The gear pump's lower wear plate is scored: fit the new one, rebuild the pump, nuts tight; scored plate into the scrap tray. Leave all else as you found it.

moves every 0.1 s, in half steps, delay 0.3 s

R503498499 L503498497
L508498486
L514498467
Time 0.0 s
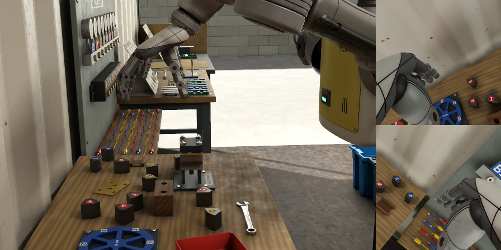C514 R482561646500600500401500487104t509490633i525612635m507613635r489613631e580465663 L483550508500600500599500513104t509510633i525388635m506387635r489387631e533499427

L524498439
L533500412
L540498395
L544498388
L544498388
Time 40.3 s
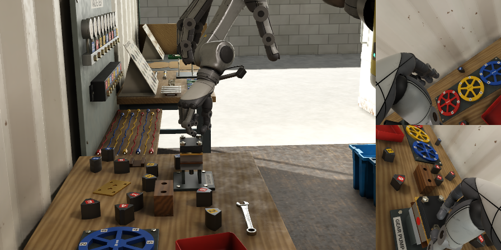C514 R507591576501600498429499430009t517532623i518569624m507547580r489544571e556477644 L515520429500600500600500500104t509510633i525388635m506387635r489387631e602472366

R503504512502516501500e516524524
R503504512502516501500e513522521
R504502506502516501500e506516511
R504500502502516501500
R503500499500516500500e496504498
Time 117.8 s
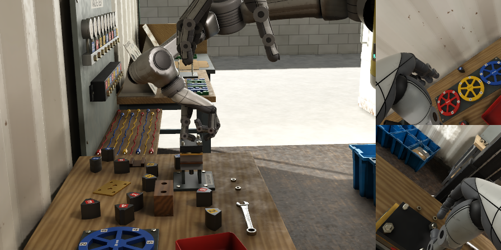C514 R508592562500600501599500486009t517533622i518570624m507547580r489544571e534514621 L515520429500600500600500500104t509510633i525388635m506387635r489387631e602472366

R501498503497616503500
R501498503498618504500
R503498503498618504500
R503498503497610503500
R504498502497594503500
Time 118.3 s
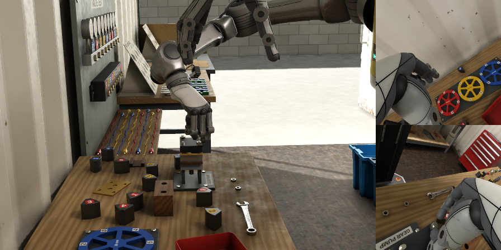C514 R507592562501600502535501406009t517533622i518570624m507547580r489544571e551515642 L515520429500600500600500500104t509510633i525388635m506387635r489387631e602472366

R502498501498582504500e509428510 Le493500501
R501496498498568504500e484408487
R503494497497546501500e475414476
R504498495498528499500e465420461
R508500492498520499500e448404434
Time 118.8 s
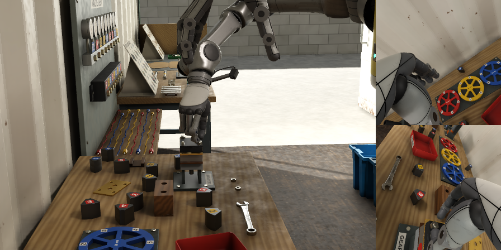C514 R507592563500600501454500411009t517533622i518570624m507547580r489544571e557499648 L515520429500600500600500501104t509510633i525388635m506387635r489387631e602472366

R509500495498518499500e434382395
R506494502500520500500e447396401
R499494506504522502500e474446443
R498496506502522501500e500500500
R502502512502522501500e509522524
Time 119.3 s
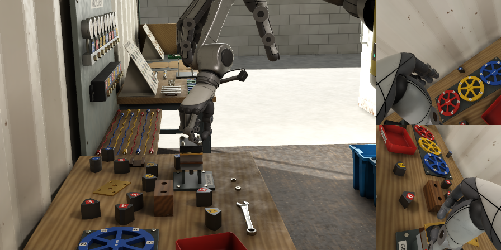C514 R508591561501600498437499423009t517533622i518570624m507547580r489544571e545473630 L515520429500600500600500500104t509510633i525388635m506387635r489387631e602472366

R503504512502520501500e507518518
R506504507500520500500e500512504
R503500497499530502500e494508498
R502498494499564502500e487518494
R503498499500596500500e484550497
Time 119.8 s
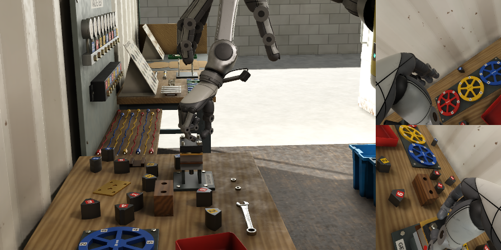C514 R507591563500600500424500435009t517533622i518570624m507547580r489544571e545473631 L515520429500600500600500500104t509510633i525388635m506387635r489387631e602472366

R507500503500614500500e479584504
R509502504502618501500e465596485
R507504503502618501500e451580453
R504506500502614501500e450572439
R504506495502602501500
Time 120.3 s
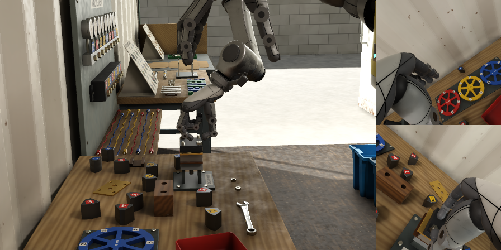C514 R507591563500600499400500503009t517533622i518570624m507547580r489544571e543482631 L515520429500600500600500500104t509510633i525388635m506387635r489387631e602472366

R504504495502582501500
R503500497502548501500
hold
hold
hold
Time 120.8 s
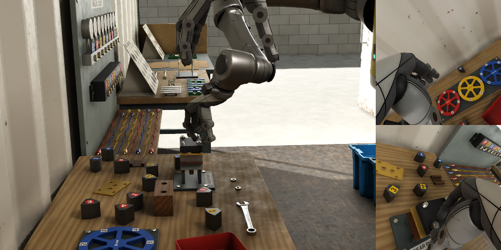C514 R508593563500600500440500580009t517533622i518570624m507547580r489544571e532499618 L515520429500600500600500500104t509510633i525388635m506387635r489387631e602472366

hold
hold
R500500500
R500500500
hold
